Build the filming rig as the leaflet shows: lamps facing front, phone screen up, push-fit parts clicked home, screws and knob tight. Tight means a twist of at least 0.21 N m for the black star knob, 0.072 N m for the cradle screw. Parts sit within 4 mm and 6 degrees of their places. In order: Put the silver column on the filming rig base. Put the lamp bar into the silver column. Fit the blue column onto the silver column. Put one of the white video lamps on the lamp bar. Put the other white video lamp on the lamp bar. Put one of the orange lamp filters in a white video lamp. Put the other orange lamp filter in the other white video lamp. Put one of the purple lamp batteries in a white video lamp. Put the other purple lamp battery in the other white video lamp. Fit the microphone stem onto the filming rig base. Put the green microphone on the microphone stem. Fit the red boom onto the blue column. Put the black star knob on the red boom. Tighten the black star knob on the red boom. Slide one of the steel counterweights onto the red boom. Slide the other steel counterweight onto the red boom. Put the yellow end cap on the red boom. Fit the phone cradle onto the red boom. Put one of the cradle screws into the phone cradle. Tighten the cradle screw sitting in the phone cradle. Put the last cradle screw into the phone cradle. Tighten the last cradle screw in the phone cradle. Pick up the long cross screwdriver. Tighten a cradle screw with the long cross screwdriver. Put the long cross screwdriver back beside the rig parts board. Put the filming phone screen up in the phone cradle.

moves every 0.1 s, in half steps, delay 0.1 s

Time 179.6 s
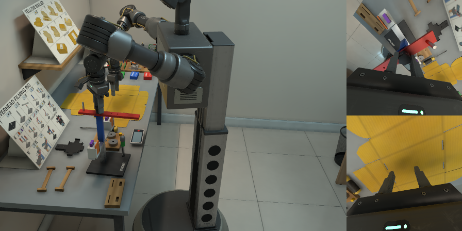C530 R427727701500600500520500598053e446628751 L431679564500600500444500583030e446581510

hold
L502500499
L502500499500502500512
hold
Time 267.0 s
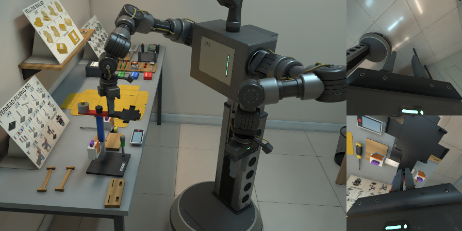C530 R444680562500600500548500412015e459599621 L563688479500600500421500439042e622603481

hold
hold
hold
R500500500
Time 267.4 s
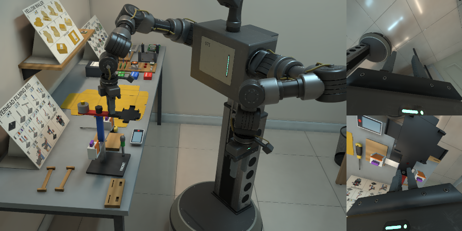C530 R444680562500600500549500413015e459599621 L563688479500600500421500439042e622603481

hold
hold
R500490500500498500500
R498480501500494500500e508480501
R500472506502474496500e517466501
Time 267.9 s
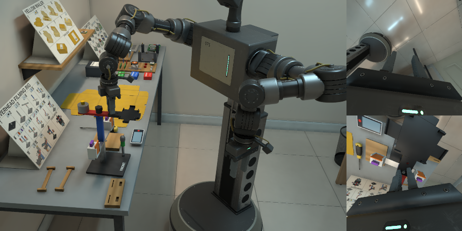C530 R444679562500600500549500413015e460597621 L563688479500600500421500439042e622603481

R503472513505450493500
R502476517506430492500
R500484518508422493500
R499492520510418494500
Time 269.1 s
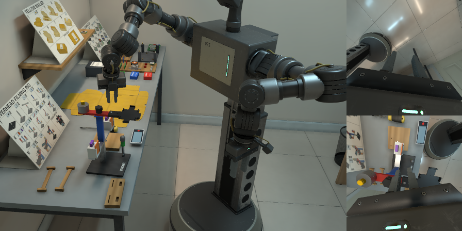C530 R443674577492598520592500539018e467583622 L563688479500600500421500439042e622603481

R492536594509420508500e449488579
R486552594509420508500e442508580
R483566581508420509500e444524567
R480580562506418510500e441546557
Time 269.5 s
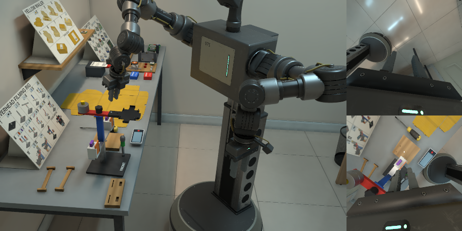C530 R441682594476596517558500581018e457584637 L563688479500600500421500439042e622603481

R480588544505418512500e438564554
R478594530502416511500e435590554
R476598521501418513500e436602561
R475602514498416513500e438616572
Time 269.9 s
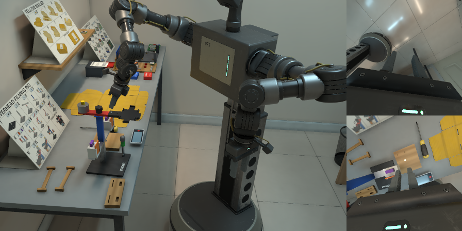C530 R437699603463593502506500600018e445599647 L563688479500600500421500439042e622603481

R477604510498418513500e443630592
R478606506495418512500e452634613
R480606504494418511500
R480600504492422509500
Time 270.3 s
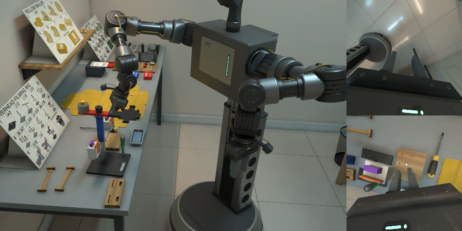C530 R433719604461590480453500588018e436624666 L563688479500600500421500439042e622603481

R483588504492430509500e496600615
R483568499492452507500
R485548495493472504500
R491528489496488501500
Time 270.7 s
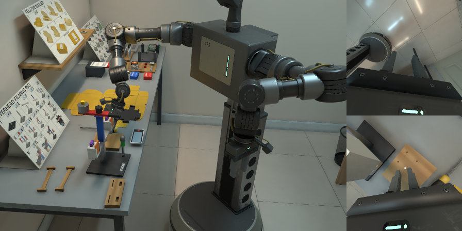C530 R430735605469587462422499563018e435638681 L563688479500600500421500439042e622603481

R496516493
hold
hold
hold
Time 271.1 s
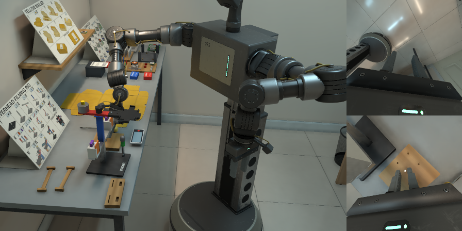C530 R429738604470587460420500560018e436640681 L563688479500600500421500439042e622603481

hold
hold
R499504498
R496510495
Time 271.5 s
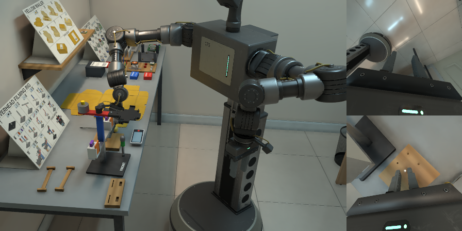C530 R429738604470587460420500560018e436640681 L563688479500600500421500439042e622603481

R493518492
R492524491
R493522492
R495516494
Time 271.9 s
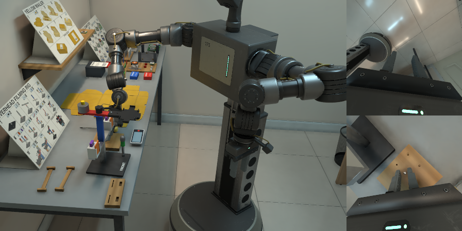C530 R427742602470587460420500560018e436643679 L563688479500600500421500439042e622603481

hold
R499502498
R500500500
R500500500500500500482
hold
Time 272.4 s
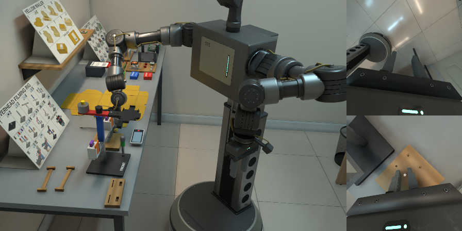C530 R427743602470587460420500560018e436644678 L563688479500600500421500439042e622603481

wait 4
R500500500
hold
hold
R500490500
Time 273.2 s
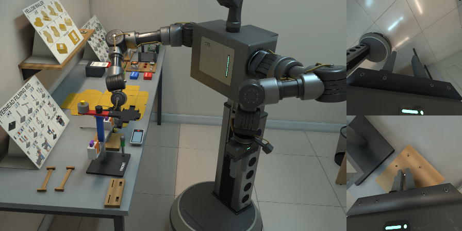C530 R427743601470587460420500560008e436644678 L563688479500600500421500439042e622603481

R501480502
R511466509
R524458519
R535450522
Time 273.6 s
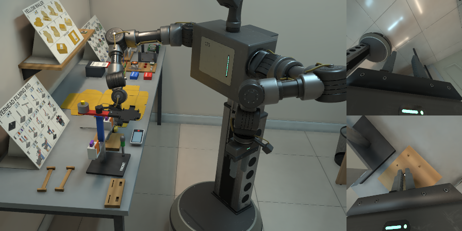C530 R429738603470587460420500560008e436640681 L563688479500600500421500439042e622603481

R541446520
R546426505e494448500
R549408486e495432473
R549388468e499414450
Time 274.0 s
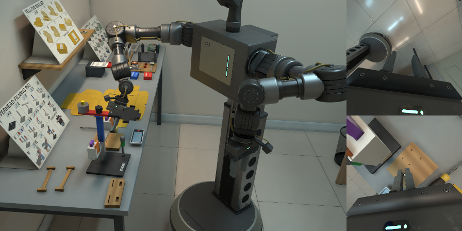C530 R438724605470586460420500560008e435631682 L563688479500600500421500439042e622603481

R545380458e504402438
R540376449e512392426
R535376443e519388430
R526380432e526396432
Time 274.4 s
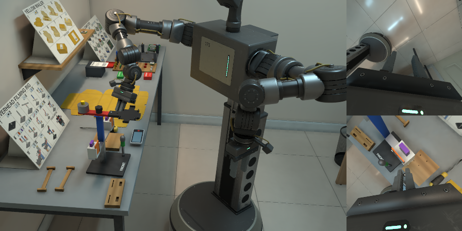C530 R446701596470586460420500560008e437612670 L563688479500600500421500439042e622603481

R515384423e531404438
R502398414e534422439
R490408406e532436443
R482426412
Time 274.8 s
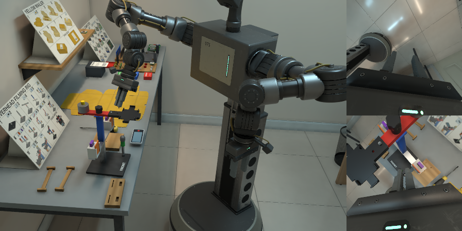C530 R447680580470587460420500560008e443596658 L563688479500600500421500439042e622603481

R481442426
R485466447
R488482462
R494498478
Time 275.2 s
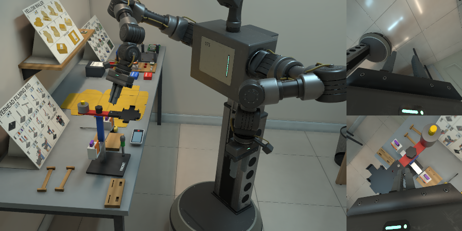C530 R444672568470587461420500560008e447592650 L563688479500600500421500439042e622603481

R498506491
hold
hold
hold
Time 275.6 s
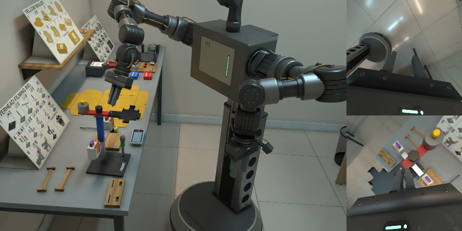C530 R443673567470587460420500560008e447593649 L563688479500600500421500439042e622603481

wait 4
R508502493
R514504485
R525508473
R529510467
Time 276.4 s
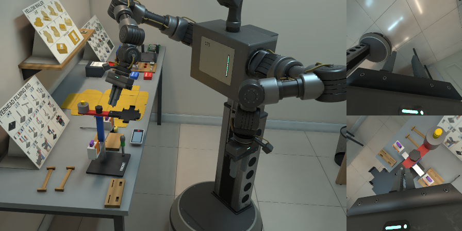C530 R445674565470587460420500560008e448593646 L563688479500600500421500439042e622603481

R526512469498500501500
R515512481
R506512495
R501512502
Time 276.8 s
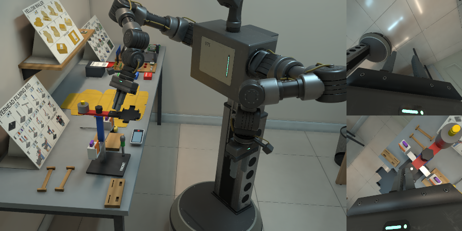C530 R449676560469586460420500560008e449595641 L563688479500600500421500439042e622603481

R500510503
R500508500
hold
hold
